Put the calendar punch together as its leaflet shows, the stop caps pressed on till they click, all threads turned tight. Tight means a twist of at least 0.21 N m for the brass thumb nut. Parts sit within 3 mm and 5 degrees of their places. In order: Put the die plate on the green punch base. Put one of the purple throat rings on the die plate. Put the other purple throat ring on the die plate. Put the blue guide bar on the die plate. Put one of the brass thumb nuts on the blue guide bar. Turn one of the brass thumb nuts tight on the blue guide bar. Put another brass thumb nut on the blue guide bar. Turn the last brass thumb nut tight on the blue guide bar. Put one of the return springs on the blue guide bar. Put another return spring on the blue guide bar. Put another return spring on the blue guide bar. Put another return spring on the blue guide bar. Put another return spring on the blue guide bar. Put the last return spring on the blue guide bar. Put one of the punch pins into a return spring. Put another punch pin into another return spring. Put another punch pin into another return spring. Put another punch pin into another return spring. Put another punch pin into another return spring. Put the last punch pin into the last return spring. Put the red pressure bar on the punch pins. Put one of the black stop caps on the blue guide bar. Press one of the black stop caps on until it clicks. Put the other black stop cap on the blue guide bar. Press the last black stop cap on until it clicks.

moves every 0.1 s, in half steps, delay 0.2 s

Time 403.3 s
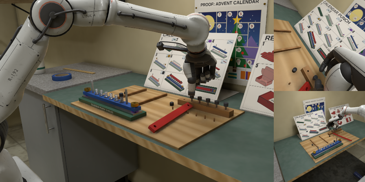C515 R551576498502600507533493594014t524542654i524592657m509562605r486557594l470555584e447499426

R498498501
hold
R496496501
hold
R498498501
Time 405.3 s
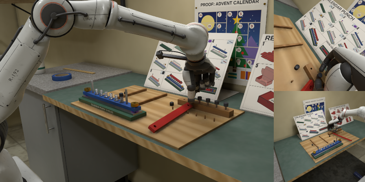C515 R550583498502600507533493594014t524542654i524592657m509562605r486557594l470555584e448500426

hold
Rt500506500i501494499
hold
Ri501495500
Ri500495500
hold
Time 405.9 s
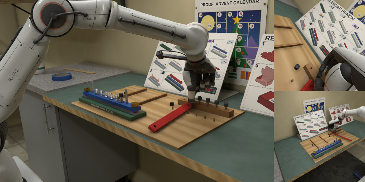C515 R550583498502600507533493594006t524547654i525587656m509562605r486557594l470555584e448500426

Rt500502500i500495500
Rt500503500i500495500
Rt500499500i500498500
Rt500501499i500498498r500500499
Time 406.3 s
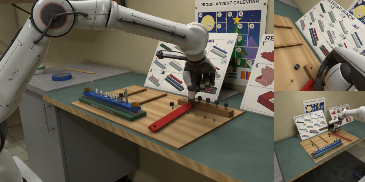C515 R550583498502600507533493594003t524548655i525583657m509561605r486557594l470555584e448500426

Rt501504498i501496497m500500496r500500496l500501497
Rt501506497i501494497l501501496
Ri501495498m500500495r500500496
Rt501507498i501494498m500500495r500500496l501501496
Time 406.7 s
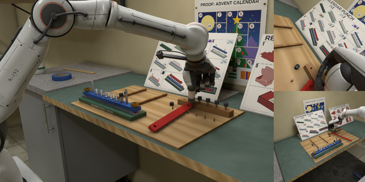C515 R550583498502600507533493594002t524548654i526582656m509562604r486557592l470556584e448500426

Rr500500496
Rm500500496r500501496l501501497
Rm500500496r500501496l500501497
hold
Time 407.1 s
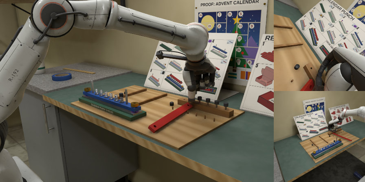C515 R550583498502600507533493594001t525549654i526581656m509562597r486557587l470557578e448500426

R497482499m500500496r500501496l500501497
R496458499
R478438499m500501497r499501497l500501497
R446432497
